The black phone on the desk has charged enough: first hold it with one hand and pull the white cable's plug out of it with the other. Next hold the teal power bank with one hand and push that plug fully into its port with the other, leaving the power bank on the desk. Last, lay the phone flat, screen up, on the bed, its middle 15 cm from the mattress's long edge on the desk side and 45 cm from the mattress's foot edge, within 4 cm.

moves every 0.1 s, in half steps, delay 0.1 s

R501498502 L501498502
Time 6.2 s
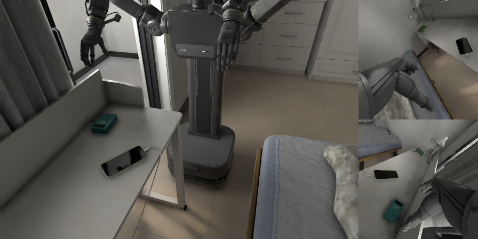C537 R417589472500600500467500406081t513490603i518589604m503590605r489590602l476588586e406539568 L532581434500600500533500594081t513510603i518411604m503410605r489410602l476412586e607532492

Rm500499500
Ri498500500m500484499r500491501l500498501
Ri496500500m500463488r500464495l502480506
Ri496500500m501453468r502446473l505455497
Ri497500500m502464463r502456456l506448473
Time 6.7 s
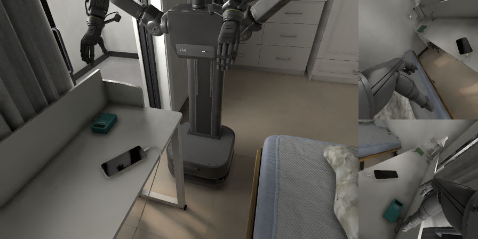C537 R417589472500600500467500406073t513490603i515589604m503562599r489566601l477576590e406539568 L532580434500600500533500594081t513510603i518411604m503410605r489410602l476412586e607532492

Rm501484473l503467461
Rm501496488l502489470
Rm500499494l500500486
Rm500500496r500501496l501500495
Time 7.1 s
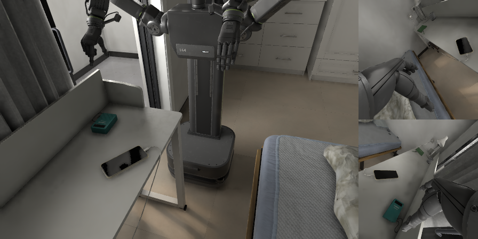C537 R417589472500600500467500406061t513489603i513589604m505537566r491533560l482532554e406539568 L532580434500600500533500594081t513510603i518411604m503410605r489410602l476412586e607532492

Rl500501497 Lm500501500
Rr500501497l500500499 Li498500500m500516499r500509501l500502501
Rl500500499 Li496500500m500537488r500536496l502520506
Li496500500m501547468r502554473l505545497
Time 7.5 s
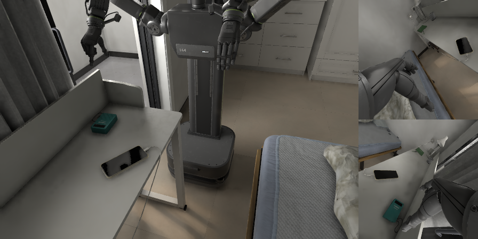C537 R417589472500600500467500406061t513489603i513589604m505537563r491534556l482533550e406539568 L532580434500600500533500594078t513510603i516411604m503428603r489423603l477417588e607532492

Li497500500m502536463r502544457l506552473
Lm501516473r502521462l504533460
Lm501504488l502511468
Lm500501494l500500488
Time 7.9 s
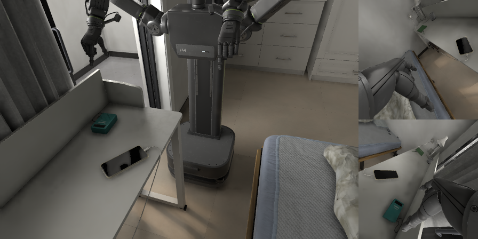C537 R417589472500600500467500406061t513489603i513589604m505537563r491534556l482533550e406539568 L532580434500600500533500594061t513511603i513411604m505463567r491467560l482468554e607532492

Lm500500496r500500498l501500498
R501494502 L501494502m500500497r500500498l500500498
R501482502e499482498 L501482502e499482498
R501464502e499464498 L501464502r500500498e499464498
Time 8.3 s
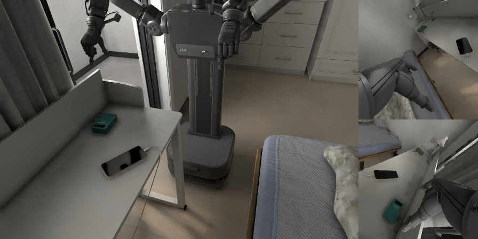C537 R416588472500600500467500406061t513489603i513589604m505537563r491534556l482533550e406539568 L532580434500600500533500594061t513511603i513411604m505463563r491467558l482468551e607532492

R502446504e501448497 L502448504e500450500
R502436504e502444499 L502438504e498446501
R502438504e502446499 L502438504r500499499e498446501
R501444502e501448497 L501442502e497448499
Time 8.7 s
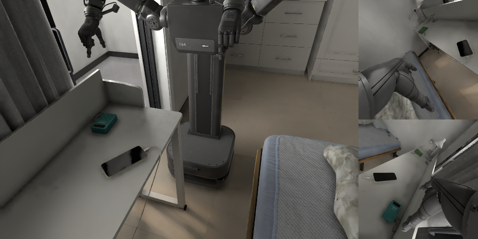C537 R417577472500600500467500406061t513489603i513589604m505537563r491534556l482533550e407529568 L532569434500600500533500594061t513511603i513411604m505463562r491467556l482468550e607522492

R501450502e501450497 L501450502e499450498
R501452502e501450497 L501452502e499450498
R501458502e498452496 L501458502e500452496
R501472502e498464496 L501472502e500464496
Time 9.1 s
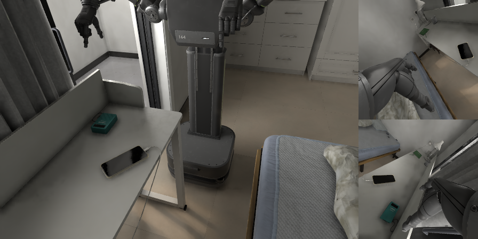C537 R416570472500600500467500406061t513489603i513589604m505537563r491534556l482533550e407522568 L532562434500600500533500594061t513511603i513411604m505463562r492466556l482468550e607515492

hold
hold
hold
hold
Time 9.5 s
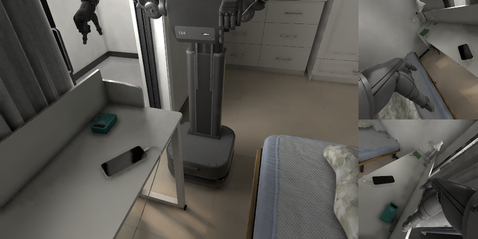C537 R416568472500600500467500406061t513489603i513589604m505537563r491534556l482533550e406518568 L532560434500600500533500594061t513511603i513411604m505463562r492466556l482468550e607510492

hold
hold
R491504505497494506500
R473514513489482517500
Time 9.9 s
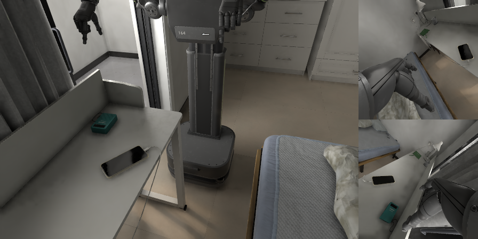C537 R416568472499600500468499405061t513489603i513589604m505537563r491534556l482533550e406518568 L532559434500600500533500594061t513511603i513411604m505463562r492466556l482468550e607511492

R456530520479466532500e471548550
R458542523469448544500e463572566
R482550521464434554500e461592570
R518550513458426557500e462608560
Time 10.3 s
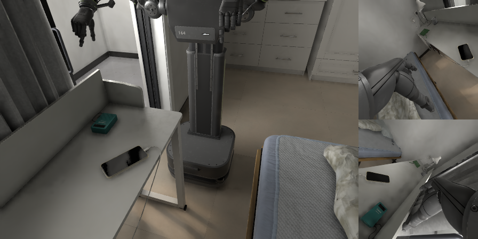C537 R408574475478596481498480402061t513489603i513589604m505537563r491534556l482533550e400530579 L532559434500600500533500594061t513511603i513411604m505463562r492466556l482468550e607511492

R553542505458426553500e468608545
R569528501462436544500
R559514500473454531500
R535504501486476517500
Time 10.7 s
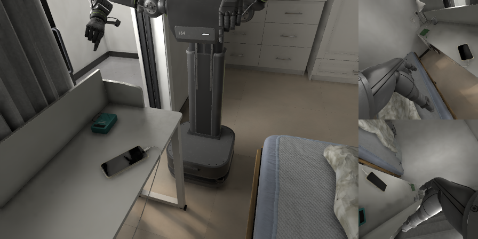C537 R418580474467579449543464417061t513489603i513589604m505537563r491534556l482533550e395547585 L532559434500600500533500594061t513511603i513411604m505463562r492466556l482468550e607511492

hold
hold
R501498502
hold
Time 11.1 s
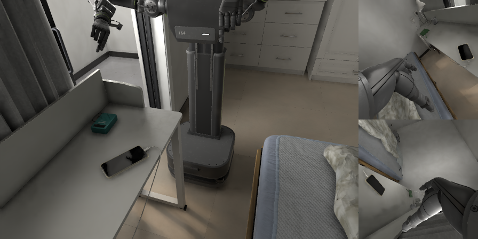C537 R419580474467577446547464420061t513489603i513589604m505537563r491534556l482533550e395548585 L532559434500600500533500594061t513511603i513411604m505463562r492466556l482468550e607511492

hold
R498498501498498501500
R495494498494496506500
R489490492487492514500
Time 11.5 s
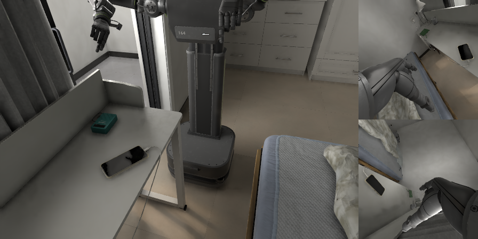C537 R419580473466576445548464420061t513489603i513589604m505537563r491534556l482533550e395549585 L532559434500600500533500594061t513511603i513411604m505463562r492466556l482468550e607511492

R484486488479488525500
R479484482473484538500
R479482478467478548500
R483480473462474560500
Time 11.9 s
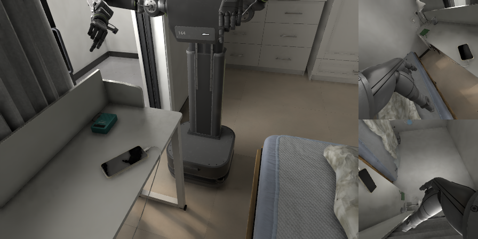C537 R415577470460563433560463429061t513489603i513589604m505537563r491534556l482533550e395552586 L532559434500600500533500594061t513511603i513411604m505463562r492466556l482468550e607511492

R493480470457470571500
R509486466453466585500
R530492463450460596500e491580471
R555500463449456606500
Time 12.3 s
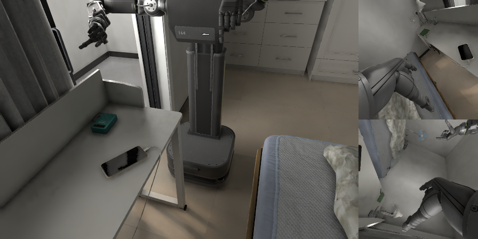C537 R415573463456516411588486454061t513489603i513589604m505537563r491534556l482533550e393567583 L532559434500600500533500594061t513511603i513411604m505463562r492466556l482468550e607511492

R586510462445450617500
R615528464444444627500
R640546469442438635500
R660566476438432641500
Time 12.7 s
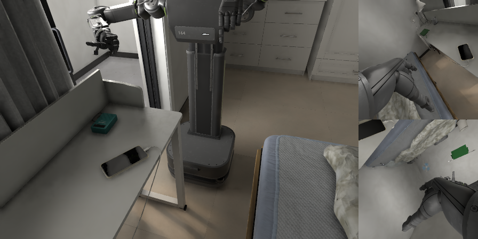C537 R434575455497464407587545479061t513489603i513589604m505537563r491534556l482533550e393578572 L532559434500600500533500594061t513511603i513411604m505463562r492466556l482468550e607510492

R670588486435426647500
R665610496434420650500
R646630504434414655500e519506385
R615644510435412656500e523488385
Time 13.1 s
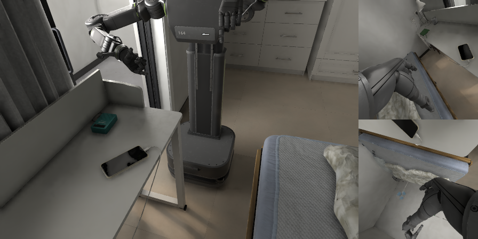C537 R463590454565460435537591480061t513489603i513589604m505537563r491534556l482533550e394582558 L532559434500600500533500594061t513511603i513411604m505463562r492466556l482468550e607510492

R576648509439410654500e525468388
R531644503442412653500e529458395
R489628492448416647500e530450406
R455604481454422641500e532444416
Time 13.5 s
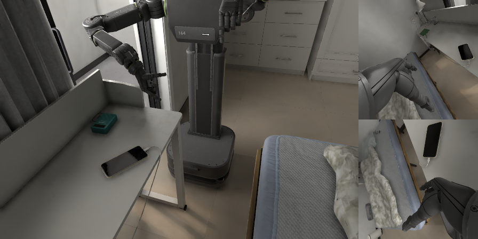C537 R476618457595529488469578446061t513489603i513589604m505537563r491534556l482533550e398579538 L532559434500600500533500594061t513511603i513411604m505463562r492466556l482468550e607510492

R431576470460430631500e533446427
R420548462466438621500e533444436
R418524458472448607500e529452450
R423504460477460590500e525456459
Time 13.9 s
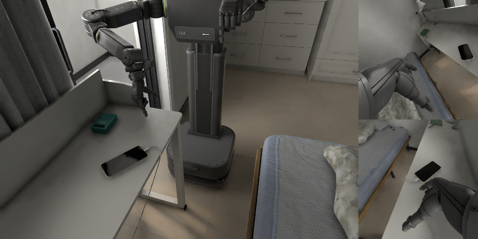C537 R460634451539592506457523413061t513489603i513589604m505537563r491534556l482533550e404567523 L532559434500600500533500594061t513511603i513411604m505463562r492466556l482468550e607510492

R436492467482470571500e522464470
R452488474488480552500e519470476
R471490484493488533500e514482483
hold
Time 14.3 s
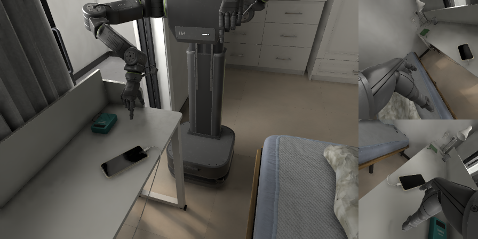C537 R449633445502600501467501406061t513489603i513589604m505537563r491534556l482533550e407561519 L532559434500600500533500594061t513511603i513411604m505463562r492466556l482468550e607511492

hold
hold
hold
hold
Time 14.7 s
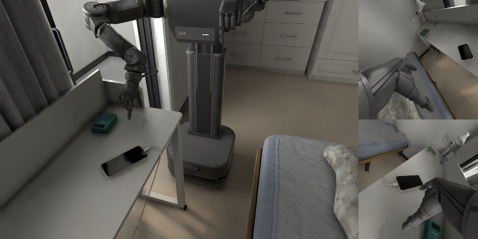C537 R449633445500600500467500406061t513489603i513589604m505537563r491534556l482533550e408561518 L532559434500600500533500594061t513511603i513411604m505463562r492466556l482468550e607511492

R500498504
R501498506
hold
hold
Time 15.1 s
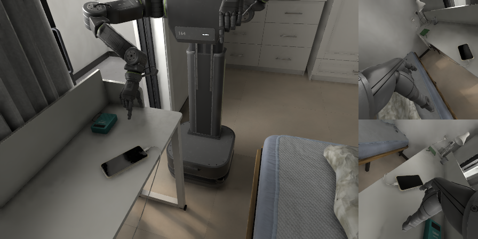C537 R449633445500600500467500406061t513489603i513589604m505537563r491534556l482533550e408561519 L532559434500600500533500594061t513511603i513411604m505463562r492466556l482468550e607511492

hold
hold
L507500501501498502500
L523504492504494507500
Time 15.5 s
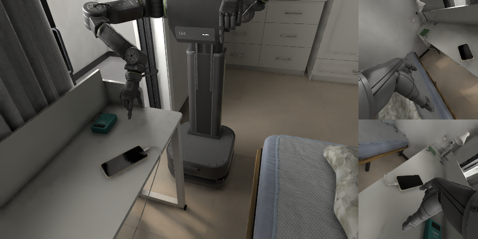C537 R449633445500600500467500406061t513489603i513589604m505537563r491534556l482533550e408561519 L532559434500600500533500595061t513511603i513411604m505463562r492466556l482468550e607511492

L548512480508486514500e530518504
L577522467514478522500e547530511
L602536458519470531500e562546514
L622558456526464538500e575570516
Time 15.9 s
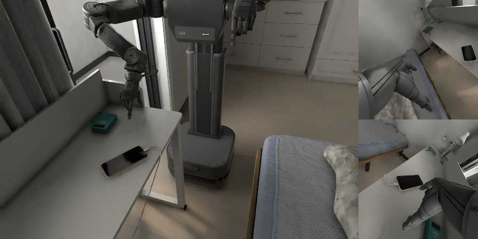C537 R449633445500600500467500406061t513489603i513589604m505537563r491534556l482533550e408561519 L541562430490599506524497597061t513511603i513411604m505463562r492466556l482468550e612514493

L633582459530460547500e584590520
L635614467536456553500e585612522
L625646479540456560500e581632522
L602682494545456565500e570654519
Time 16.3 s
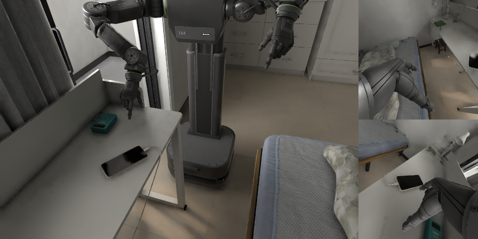C537 R449633445500600500467500406061t513489603i513589604m505537563r491534556l482533550e408561519 L566581422454586520501478597061t513511603i513411604m505463562r492466556l482468550e631536498

L564712513549460569500e553668517
L516732533554464569500
R498500501 L465736549559468566500e504686498
L422722561567470559500e479684491
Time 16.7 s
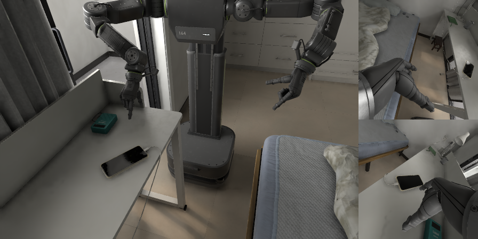C537 R449633445500600500467500406061t513489603i513589604m505537563r491534556l482533550e408561519 L571619426418550528496446584061t513511603i513411604m505463562r492466556l482468550e638567500

L384694563576474552500e454668475
L362658560584478541500e435638456
L353620549588484527500e422608440
L356588538587490514500e414580431
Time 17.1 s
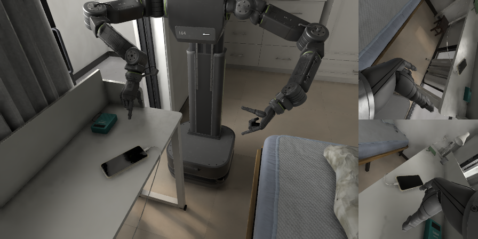C537 R449633445500600500467500406061t513489603i513589604m505537563r491534556l482533550e408561519 L552646435405513530505415553061t513511603i513411604m505463562r492466556l482468550e631589496

L369562531581496501500e411554426
L386544526570502491500e415532428
L404530521559504486500e422514433
L425520516545504482500e433504443
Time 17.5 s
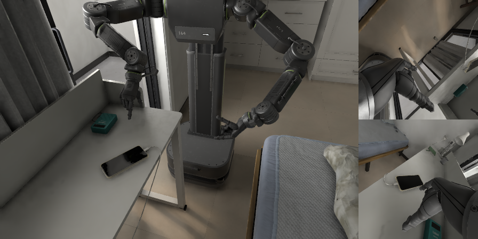C537 R449633445500600501467501406061t513489603i513589604m505537563r491534556l482533550e408561518 L527658441405497530504400503061t513511603i513411604m505463562r492466556l482468550e613601481

L445512512533504484500e446498456
L465506508520504487500
L482502505510502492500
hold
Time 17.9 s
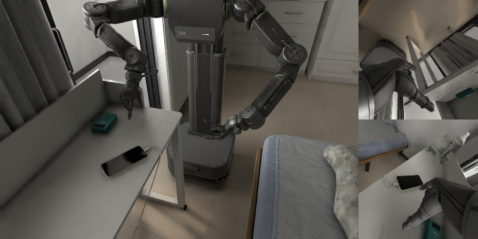C537 R449633445500600500467500406061t513489603i513589604m505537563r491534556l482533550e408561518 L519660442405499532496401488061t513511603i513411604m505463562r492466556l482468550e606601476

hold
hold
hold
hold
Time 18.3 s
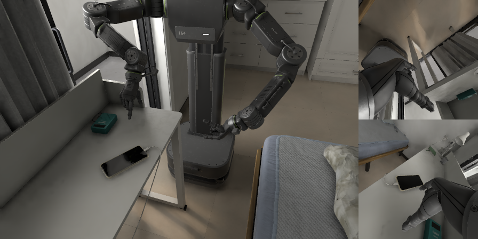C537 R449633445500600500467500406061t513489603i513589604m505537563r491534556l482533550e408561519 L519660442405500532496401487061t513511603i513411604m505463562r492466556l482468550e605601475

hold
L501496502
hold
hold
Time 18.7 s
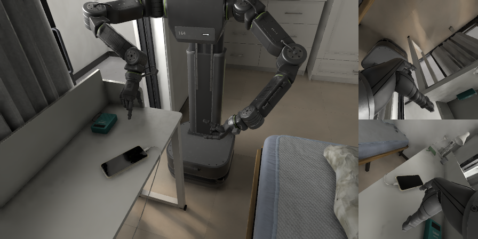C537 R449633445500600500467501406061t513489603i513589604m505537563r491534556l482533550e408561519 L519660442405500532496401487061t513511603i513411604m505463562r492466556l482468550e605601475

L499498503
hold
hold
R499502494498492505500 Lt500495501i500505501
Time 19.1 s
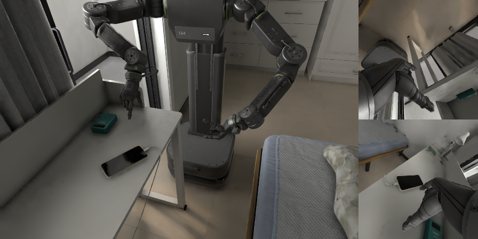C537 R449633445500600500467501406061t513489603i513589604m505537563r491534556l482533550e408561519 L519660442405500532496401487061t513511603i513411604m505463562r492466556l482468550e605601475

R500504484497484511500 Lt500489501i500510501
R500508475497474515500 Lt500488501i500512501
R501508468497468520500 Lt500487500i500513500
R501510465496464523500 Lt500488500i500513500
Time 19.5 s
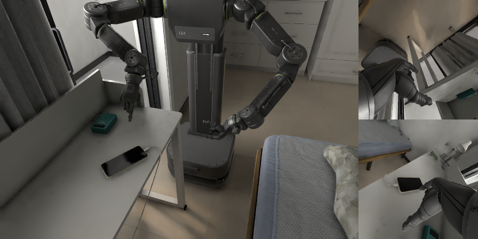C537 R449634441492600499480497402061t513489603i513589604m505537563r491534556l482533550e410561516 L519660442405500532496401487041t513498605i513424605m505463562r492466556l482468550e605601475

R500510463495464523500 Lt500488500i500513500
R499512464495462523500 Lt500487500i500512500
R499510464494462522500 Lt500489500i500505500
R499512464496462523500 Li500505500
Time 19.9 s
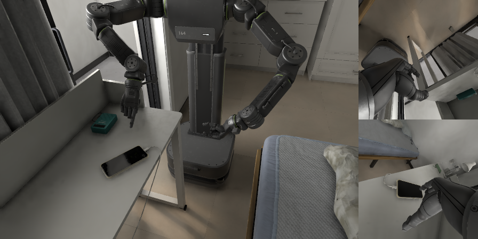C537 R448637434478597493504494400061t513489603i513589604m505537563r491534556l482533550e413561512 L519660442405500532496401487019t513483605i513439605m505463562r492466556l482468550e606601475

R500510463496464523500 Lt500498500i500504500
R500510463496464523500 Lt500497499i500506499
R499510464494464522500 Lt502479493i503522493m500500498r500500498l500499498
R499512464494464522500 Lt500494499i500505499m500500499r500500499l500499500
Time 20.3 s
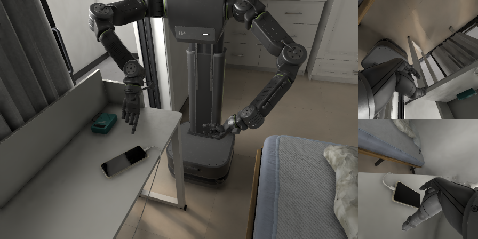C537 R448639426468593485527494404061t513489603i513589604m505537563r491534556l482533550e417561509 L519660442405500532496401487007t513475603i514448604m505463562r492466555l482468550e606601475

R499514464495464523500 Lt502484495i502515495m500500498r500500498l500499498
R498524460496464523500e528524476 Lt499511503i498488503m500500501r500500501l500500501
R497536454495466521500e532540476 Li498489503
R496548452495472516500
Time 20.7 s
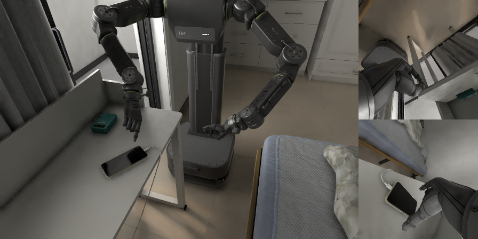C537 R447643418459588475548497412061t513489603i513589604m505537563r491534556l482533550e421564505 L519660442405500532496401487006t513474603i514447604m505463562r492466555l482467550e606601475

R497550456496476514500 Lm500500501
R497544465497482511500
R499532473498488508500 Ll501500500
R499518485
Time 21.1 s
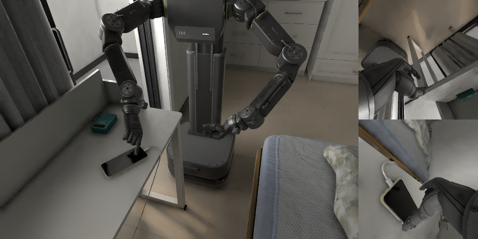C537 R447651411457584468559500419061t513489603i513589604m505537563r491534556l482533550e428571500 L519660442405500532496401487013t513479604i513443605m505463562r492466556l482467550e605600475

hold
R498500501500498500500
R499498503
hold
